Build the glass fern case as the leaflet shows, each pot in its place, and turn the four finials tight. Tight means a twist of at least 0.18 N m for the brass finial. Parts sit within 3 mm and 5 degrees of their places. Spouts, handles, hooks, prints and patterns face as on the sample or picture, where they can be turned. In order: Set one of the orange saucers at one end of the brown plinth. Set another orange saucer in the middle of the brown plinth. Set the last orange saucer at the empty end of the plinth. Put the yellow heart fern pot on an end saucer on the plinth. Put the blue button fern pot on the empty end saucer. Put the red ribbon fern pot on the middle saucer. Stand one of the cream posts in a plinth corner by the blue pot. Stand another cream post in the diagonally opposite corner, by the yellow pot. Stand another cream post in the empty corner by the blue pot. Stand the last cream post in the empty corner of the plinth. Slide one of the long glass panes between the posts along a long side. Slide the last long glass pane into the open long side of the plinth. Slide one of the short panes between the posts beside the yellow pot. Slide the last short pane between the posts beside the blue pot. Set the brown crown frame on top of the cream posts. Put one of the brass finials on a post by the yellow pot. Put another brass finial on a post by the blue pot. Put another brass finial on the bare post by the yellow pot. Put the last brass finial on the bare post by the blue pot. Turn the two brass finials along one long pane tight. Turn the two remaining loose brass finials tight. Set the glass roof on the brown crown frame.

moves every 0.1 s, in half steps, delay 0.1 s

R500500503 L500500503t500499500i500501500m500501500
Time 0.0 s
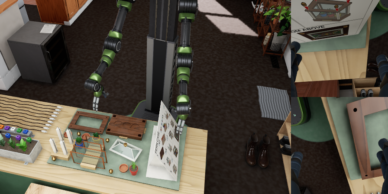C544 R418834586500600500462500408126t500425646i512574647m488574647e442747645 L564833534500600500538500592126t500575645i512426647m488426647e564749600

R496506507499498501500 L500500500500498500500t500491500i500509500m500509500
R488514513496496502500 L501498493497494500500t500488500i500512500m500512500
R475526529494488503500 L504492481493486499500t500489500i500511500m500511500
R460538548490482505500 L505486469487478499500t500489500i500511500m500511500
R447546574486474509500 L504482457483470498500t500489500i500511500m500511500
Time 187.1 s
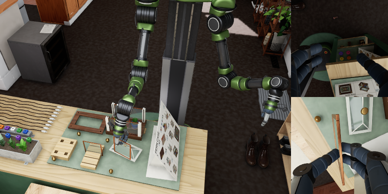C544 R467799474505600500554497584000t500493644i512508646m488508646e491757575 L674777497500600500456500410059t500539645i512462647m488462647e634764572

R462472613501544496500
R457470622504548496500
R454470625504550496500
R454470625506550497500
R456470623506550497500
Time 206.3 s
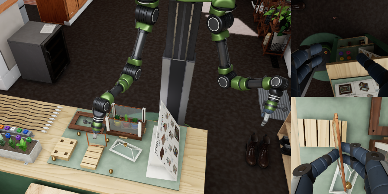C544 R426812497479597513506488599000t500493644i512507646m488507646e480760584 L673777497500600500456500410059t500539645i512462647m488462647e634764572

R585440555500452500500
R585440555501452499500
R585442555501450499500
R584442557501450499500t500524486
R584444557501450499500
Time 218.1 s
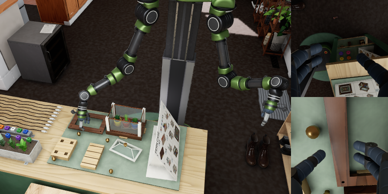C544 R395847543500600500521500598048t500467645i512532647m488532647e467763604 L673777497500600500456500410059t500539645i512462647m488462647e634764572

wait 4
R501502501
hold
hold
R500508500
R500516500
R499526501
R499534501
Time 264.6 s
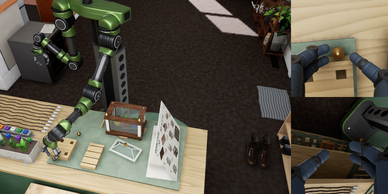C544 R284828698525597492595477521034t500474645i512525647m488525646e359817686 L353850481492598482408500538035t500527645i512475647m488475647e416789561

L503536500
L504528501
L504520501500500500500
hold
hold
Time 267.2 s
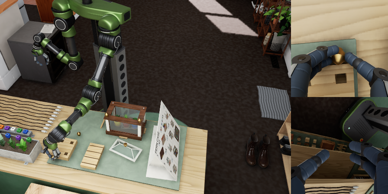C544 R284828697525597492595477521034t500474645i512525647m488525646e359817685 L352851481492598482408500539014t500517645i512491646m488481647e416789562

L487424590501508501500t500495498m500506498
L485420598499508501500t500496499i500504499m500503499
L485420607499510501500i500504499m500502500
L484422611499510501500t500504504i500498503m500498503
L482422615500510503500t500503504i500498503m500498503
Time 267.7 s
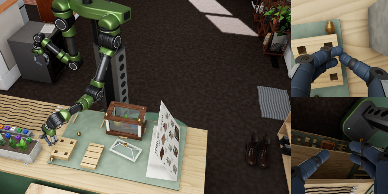C544 R284828698525597492595477521034t500474645i512525647m488525646e359817686 L349833500490598482410499544000t500507642i512498644m488491644e417800575

L481428611501508501500m500500502
L487452578t500498501i500500501m500503501
Lt500496500m500504500
Lt500495500m500504500
Lm500505500
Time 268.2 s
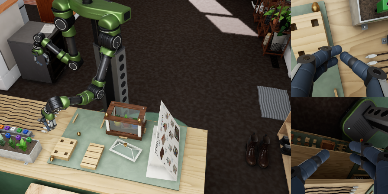C544 R284828698525597492595477521034t500474645i512525647m488525646e359817686 L345822516489598482412498548000t500508645i512496647m488491647e417803582

Lt500496498i500504498m500503499
L504500501t500492496i500508497m500506497
Lt500488494i500510496m500509496
Lt500494497i500506497m500504498
Lt500499500i500501499m500500501
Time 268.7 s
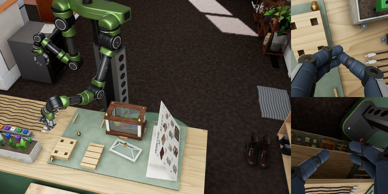C544 R284828698525597492595477521034t500474645i512525647m488525646e359817686 L345822516488598483412498548000t500504644i512497646m488496645e417803582

R503500500 L506504497t500501500i500500499m500498500
L507510490499500501500t500509501i500492501m500491501
L509520473496502502500t500518501i500484501m500483501
L513534454493502504500t500520501i500480501m500481501
L516550433490504505500i500484500
L519564416489504506500
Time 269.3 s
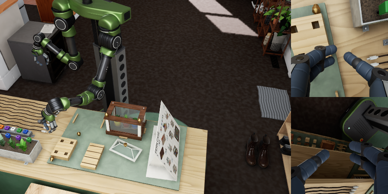C544 R284828697525597492595477521034t500474645i512525647m488525646e359817686 L346824513488597481413498548020t500519646i512484647m488482647e418803581

L518574405487506505500
L520580400486506506500
L518578402486506506500
L518572410487504505500
L515558426490504505500
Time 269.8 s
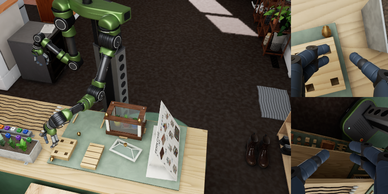C544 R284828697525597492595477521034t500474645i512525647m488525646e359817686 L349839494483595474414499552034t500526646i512474647m488475647e419800574

L511544444
L509528464494502503500
L506516481
hold
hold
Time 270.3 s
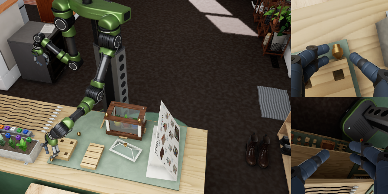C544 R284828697525597492595477521034t500474645i512525647m488525646e359817686 L350847482481593470415500553035t500526646i512474647m488475647e419795567

hold
L503506500
L503514500
L503524500
L503532500
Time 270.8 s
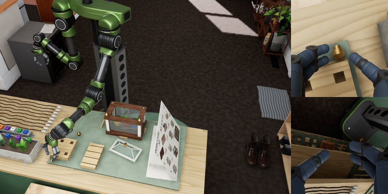C544 R284828697525597492595477521034t500474645i512525647m488525646e359817686 L350849482481593470415500553035t500526646i512474647m488475647e418795567

L501536501
L501536501
L501528501
L504518501
L504510501
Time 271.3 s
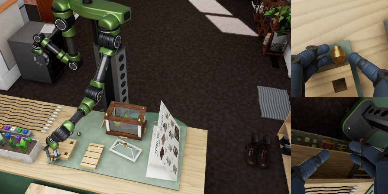C544 R284828697525597492595477521034t500474645i512525647m488525646e359817686 L350855482481593470416500554035t500526646i512474647m488475647e418794566

hold
hold
Lt500495500i500504500m500505500
Li500505500m500506500
Lt500494500i500505500
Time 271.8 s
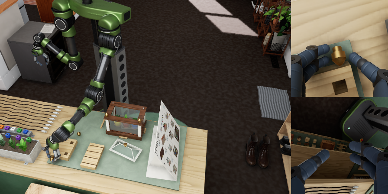C544 R284828697525597492595477521034t500474645i512525647m488525646e359817686 L350856482481593470415500553030t500524646i512476647m488477647e418794566

Lt500494500i500505500m500506500
Lt500494500i500505500m500506500
Lt500499500i500505500m500501500
Li500505500
Li500506500
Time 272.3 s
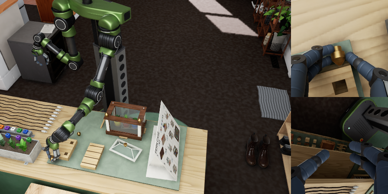C544 R284828697525597492595477521034t500474645i512525647m488525646e359817686 L350856482481593470415500553021t500520646i512483647m488480648e418794566

Lt500493498i500503499m500506498
Lt500488496i500504498m500509497
Lt500487495i500505497m500510497
L503494503t500489496
L503486503500498500500
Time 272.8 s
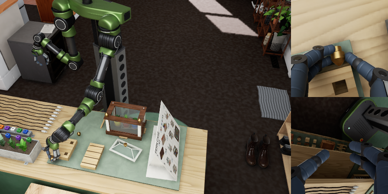C544 R284828697525597492595477521034t500474645i512525647m488525646e359817686 L350856482481593470415500553017t500517645i512484647m488481647e418794566

L503472506t500491497i500506498m500511497
L502458513500494500500
L502440530499490499500i500507497m500512496
L502428551500482497500t500489496i500508497m500513495
L502422579498474496500t500491497i500507498m500512496
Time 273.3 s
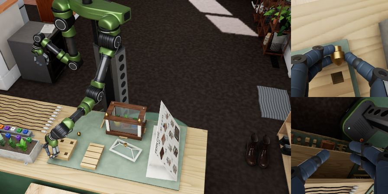C544 R284828697525597492595477521034t500474645i512525647m488525646e359817686 L350849484482593469414500550017t500517645i512484646m488481647e419796569

L503420599500468494500t500489496i500508497m500512496
L505422614500464494500t500488496m500513496
L510426624500462497500t500487495i500509496m500514495
L514430631499462499500
L520432634500462500500i500509497
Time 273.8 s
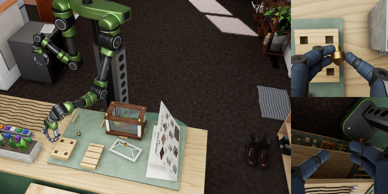C544 R284828697525597492595477521034t500474645i512525647m488525646e359817686 L351831507494593465404504527017t500517645i512484646m488481647e422808589

L523434634500462500500
L527436632501462501500
L530438632500464503500
L532438632500464503500
L534438633500464503500
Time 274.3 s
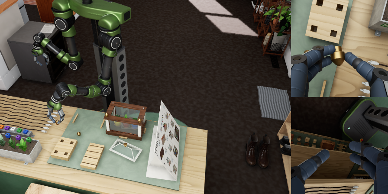C544 R284828697525597492595477521034t500474645i512525647m488525646e359817686 L356818534502593464400503501017t500517645i512484646m488481647e428814604

L532438632500464503500
L531444622500466503500
L527452608500470503500
L521464583500476503500
L516476559501482501500
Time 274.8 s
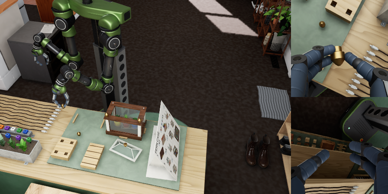C544 R284828697525597492595477521034t500474645i512525647m488525646e359817686 L361807558508593465402500479017t500517645i512484646m488481647e431816613

L511486532
L508494515
hold
hold
hold
B499500501
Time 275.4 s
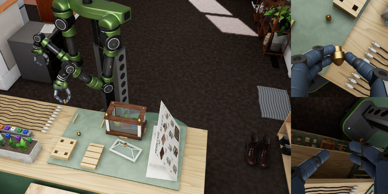C544 R284828697525597492595477521034t500474645i512525647m488525646e359817686 L362805562509593466403500475017t500517645i512484646m488481647e430816614

B495503509
B487509523
B476516540
L507502501 B467521554
Lt500488496 B461524563
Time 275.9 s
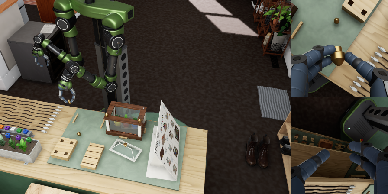C544 R290828689525597494593478530034t500474645i512525647m488525646e367817684 L380805561512593467406500466017t500517645i512484646m488481647e446816620

B460523567
B461522567
B463520563
B468517555
B475514543
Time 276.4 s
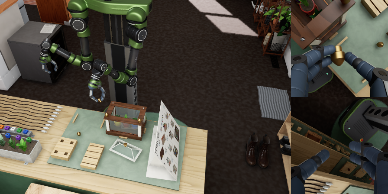C544 R311828670526597500583477551034t500474645i512525647m488525646e385817683 L429805567520594471417500445017t500517645i512484646m488481647e477815639

R501502501 B484510528
B493505512
hold
hold
hold
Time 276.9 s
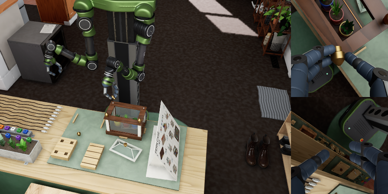C544 R318828666526597502579478557034t500474645i512525647m488525646e390817684 L444805572521594472421500439017t500517645i512484646m488481647e484815644

hold
hold
L507506504
L504514501
L503524500
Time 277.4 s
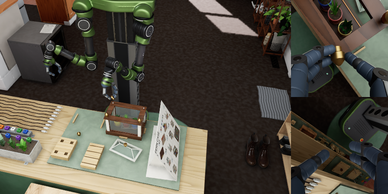C544 R318828666526597502579478557034t500474645i512525647m488525646e390817684 L443805571522593472421500439017t500517645i512484646m488481647e484815644

L503530500
L504530501
L506524503
L504516501
hold
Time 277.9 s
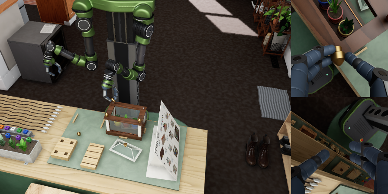C544 R318828666526597502579477557034t500474645i512525647m488525646e390817684 L443810571522593472421500439017t500517645i512484646m488481647e486816647

L501504501
hold
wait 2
L501502501
L500502500499498501500
L499502499
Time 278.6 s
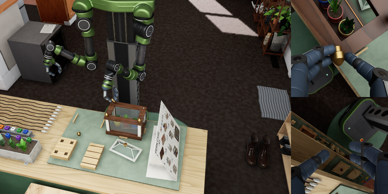C544 R318828666526597502579477557034t500474645i512525647m488525646e390817684 L443811571522593472421500439017t500517645i512484646m488481647e487816648

hold
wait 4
L503502503
L503504503500500497500
L503506503
L501508501
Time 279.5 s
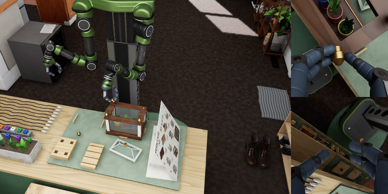C544 R318828666526597502579477557034t500474645i512525647m488525646e390817684 L443811571523593472421500438017t500517645i512484646m488481647e487816648

L501510501500502500500
L501510501
L503510503
hold
hold
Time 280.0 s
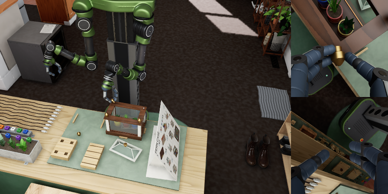C544 R318828666526597502579478557034t500474645i512525647m488525646e390817684 L443812571522593471421500439017t500517645i512485646m488481647e487816648

hold
L501506501
L501500501
L501492501
L501484501501500501500
L503476500504502504500
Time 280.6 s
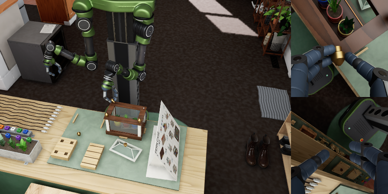C544 R318828666526597502579477557034t500474645i512525647m488525646e390818684 L443811571522593472421501439017t500517645i512485646m488481647e487816648

L504476501507502507500
L504482501513506509500
L503490500519508515500
L504498498526510519500t500489496i500510496m500515494
L503502497530512523500
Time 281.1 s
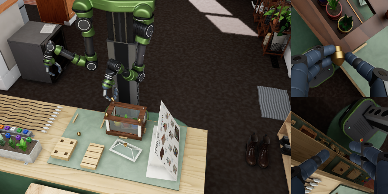C544 R318828666526597502579478557034t500474645i512525647m488525646e390817684 L443808571516596479419500442017t500517645i512485646m488481647e485815644

L504502498533512526500
L506502497535514527500
L506502497536516529500
L506502497538516530500
L506502497538516530500
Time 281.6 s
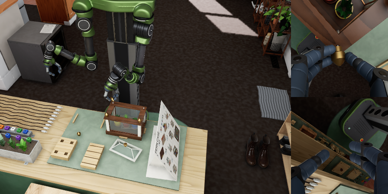C544 R318828666526597502579477557034t500474645i512525647m488525646e390817684 L443808571495600505413498451017t500517645i512485646m488482647e486814635

L507502496538516530500
L507502496538516530500
L507502496536516529500
L507502496536514529500
L506502497536514529500
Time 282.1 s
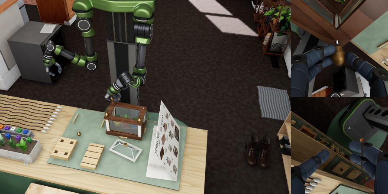C544 R318828666526597502579478557034t500474645i512525647m488525646e390817684 L443808570477592532409491459017t500517645i512485646m488482647e489811627

L504502496538516530500
L504502496538516530500
L505502494535514527500
L506504497530512523500
L504502498523510519500
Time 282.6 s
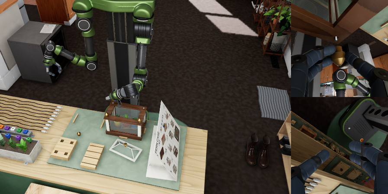C544 R318828666526597502579478557034t500474645i512525647m488525646e390817684 L444808570466577554408484465017t500517645i512485646m488482647e490809622

L503502500516508512500
L503502500509504508500
hold
L501502501
hold
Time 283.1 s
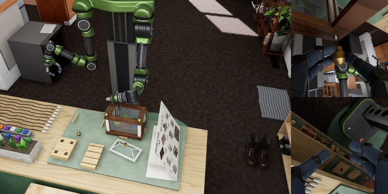C544 R318828666526597502579478557034t500474645i512525647m488525646e390817684 L444808569463569562408480467017t500517645i512485646m488482647e491808619

hold
hold
hold
L499502501
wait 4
L501504501
L503508500
L504512501
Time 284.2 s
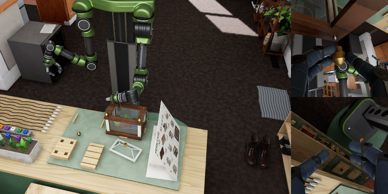C544 R318828666526597502579478557034t500474645i512525647m488525646e390817684 L444808569463569562408480467017t500517645i512485646m488482647e491808619

L504516501
L504516501
L503514500
L503510500
hold
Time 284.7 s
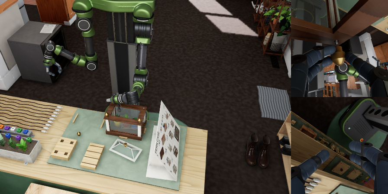C544 R318828666526597502579478557034t500474645i512525647m488525646e390817684 L444811569463569562408480467017t500517645i512485646m488482647e491809620

hold
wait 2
L501502501
L502506504
L502508504
L502510504
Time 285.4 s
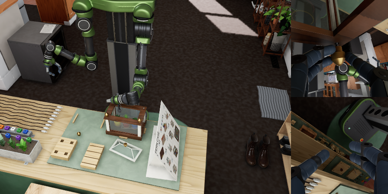C544 R318828666526597502579478557034t500474645i512525647m488525646e390817684 L444812569463569562408480467017t500517645i512485646m488482647e492809620

L501510501
hold
L501506501
L501504501499500499500
hold
hold
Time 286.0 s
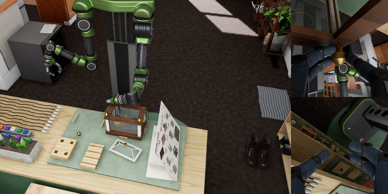C544 R318828666526597502579478557034t500474645i512525647m488525646e390817684 L444813569463569562408480467017t500518645i512485646m488482647e492809621

hold
Lt500494498i500504498m500507498
Lt500499500i500500501m500501500
Lt500501500i500498500m500498500
Lt500503500i500497500m500497500
Lt500504500i500495500m500496500
hold
Li500494501m500499500
hold
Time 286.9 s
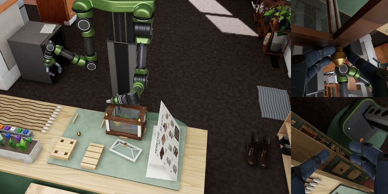C544 R318828666526597502579477557034t500474645i512525647m488525646e390817684 L444813569463569562408480467025t500522646i512484645m488477647e492809621

Li500494502
L503500503i500493502
L503498503t500504500i500486502m500496500
Lt500505500i500484502
L501498501i500484502
Li500487502
